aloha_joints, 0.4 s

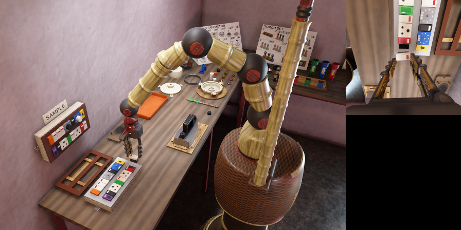R joints -20 20 35 88 -1 36 105, 569 191 114, 0 -1 -100, 100 9 0, 43. Torso joints 265. Base. Camera -47 1026 1122, 35 -72 -61, -90 -44 0
[-0.343, 0.353, 0.604, 1.542, -0.013, 0.636, 1.832, 0.32, 0.265, 0.000, 0.000, 0.000]

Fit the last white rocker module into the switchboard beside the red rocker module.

[-0.376, 0.401, 0.610, 1.508, 0.000, 0.616, 1.942, 0.25, 0.265, 0.000, 0.000, 0.000]
